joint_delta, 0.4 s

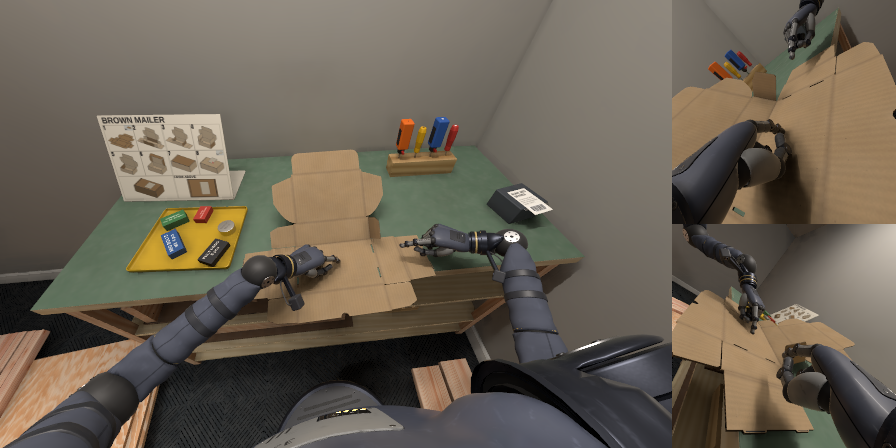R joints -3 30 25 90 98 -85 -79, 440 -350 910, 29 46 -84, 42 72 55, 0, tips 33 78 94, 29 109 122, 6 40 64, -10 38 58, -22 37 54. L joints 30 24 -58 104 40 -48 -4, 462 -50 875, 14 -20 -97, -45 86 -25, 0, tips 33 -78 95, 27 -109 122, 6 -40 64, -10 -38 59, -22 -38 55. Torso joints 765. Base. Head -13 49. Camera 124 -19 1474, 64 -15 -75, -23 -97 0

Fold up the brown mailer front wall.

R314448611678513501463500t500500501i500500500m500500500r500500500l500500500 L614489446387736443270500t500500500i500529505m500500500r500500500l500500500 B500500500 E500500
